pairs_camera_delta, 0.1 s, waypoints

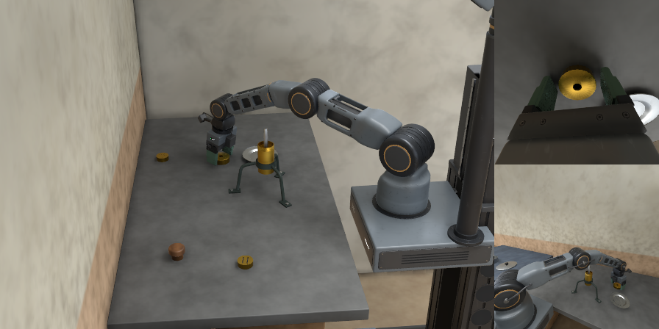R -91 -33 2196, -10 81 58, 59 -42 69, 74. Base. Camera 1069, -3 -87 -49

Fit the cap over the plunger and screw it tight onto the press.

position x=+0 y=+0 z=+0 grip=-29 | base forward=+0 left=+0 turn_left=+0.0
